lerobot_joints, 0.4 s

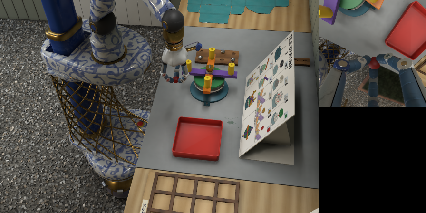R joints 13 16 -7 100 2 64 52, 466 -143 192, 0 0 -100, 29 -96 0, 15, tips 0 -13 146, 15 8 146, -14 10 146. Torso joints 495. Base. Camera 983 -1105 1228, -36 58 -73, 88 46 -7
{"j1.pos": 13.3, "j2.pos": 15.5, "j3.pos": -7.4, "j4.pos": 100.2, "j5.pos": 2.3, "j6.pos": 64.5, "j7.pos": 51.9, "grip.pos": 11, "thumb_x.pos": 0.0, "thumb_y.pos": -12.7, "thumb_z.pos": 146.0, "index_x.pos": 15.0, "index_y.pos": 7.9, "index_z.pos": 146.0, "middle_x.pos": -14.3, "middle_y.pos": 10.1, "middle_z.pos": 146.1, "t1.pos": 495.4, "forward.pos": 0.0, "left.pos": 0.0, "turn_left.pos": 0.0}

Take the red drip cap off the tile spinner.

{"j1.pos": 17.8, "j2.pos": 19.7, "j3.pos": -12.5, "j4.pos": 103.0, "j5.pos": 4.8, "j6.pos": 58.3, "j7.pos": 58.7, "grip.pos": 0, "thumb_x.pos": 0.0, "thumb_y.pos": -0.8, "thumb_z.pos": 140.0, "index_x.pos": -5.4, "index_y.pos": -0.2, "index_z.pos": 134.2, "middle_x.pos": 2.6, "middle_y.pos": -0.8, "middle_z.pos": 135.7, "t1.pos": 495.4, "forward.pos": 0.1, "left.pos": 0.0, "turn_left.pos": 0.0}
